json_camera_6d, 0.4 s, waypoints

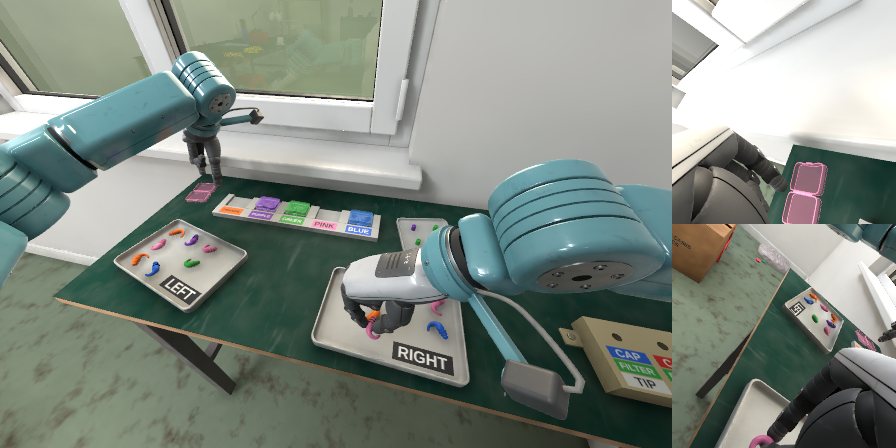R 44 128 308, 0 74 68, -91 -27 30, 0, tips 16 35 124, 16 55 125, 7 44 66. L -292 -112 545, -11 80 58, 73 46 -50, 40, tips 15 -9 124, 15 -84 125, 7 -43 74. Base. Camera 358, 0 -74 -67
{"right": {"position": [0.044, 0.128, 0.308], "rotation": [-0.407, 0.618, -0.673, -0.914, -0.273, 0.302], "gripper": 0.000, "thumb": [0.016, 0.035, 0.124], "index": [0.016, 0.055, 0.125], "middle": [0.007, 0.044, 0.066]}, "left": {"position": [-0.292, -0.112, 0.545], "rotation": [0.673, -0.371, 0.640, 0.732, 0.464, -0.500], "gripper": 0.040, "thumb": [0.015, -0.009, 0.124], "index": [0.015, -0.084, 0.125], "middle": [0.007, -0.043, 0.074]}, "base": [0.000, 0.000, 0.000]}

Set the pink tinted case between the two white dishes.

{"right": {"position": [0.044, 0.127, 0.308], "rotation": [-0.407, 0.618, -0.673, -0.914, -0.273, 0.302], "gripper": 0.000, "thumb": [0.016, 0.042, 0.122], "index": [0.017, 0.050, 0.124], "middle": [0.007, 0.044, 0.066]}, "left": {"position": [-0.329, -0.116, 0.556], "rotation": [0.274, -0.607, 0.746, 0.961, 0.194, -0.195], "gripper": 0.040, "thumb": [0.015, -0.009, 0.124], "index": [0.015, -0.085, 0.125], "middle": [0.007, -0.043, 0.074]}, "base": [0.000, 0.000, 0.000]}
